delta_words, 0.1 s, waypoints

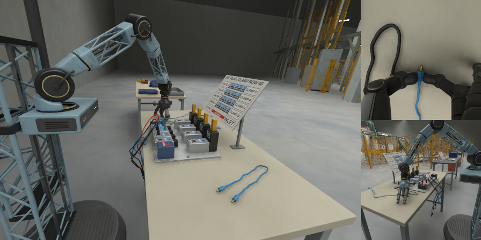R -113 444 1299, -1 100 2, -51 -3 86, 8, tips 0 -18 157, 30 119 162, 0 13 159, -30 120 161. Base. Camera 1309, 2 32 95, 100 -5 0

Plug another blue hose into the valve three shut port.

R up 4 close 8t500503499i500499501m500496499r500501499 B500500500
